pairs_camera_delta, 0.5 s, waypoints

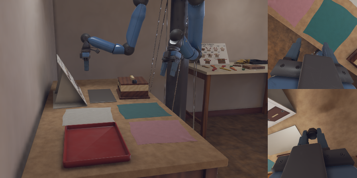R -354 -154 1918, -1 97 24, -5 -24 97, 28. L 183 -83 1392, -25 96 -14, -62 -4 79, 64. Base. Camera 460, 1 -97 -24

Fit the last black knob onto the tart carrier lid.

R: position x=+189 y=+13 z=-62 rotation rx=-0.2 ry=-16.8 rz=-4.1 grip=-28 | L: position x=+0 y=+0 z=+0 | base forward=+0 left=+0 turn_left=+0.0
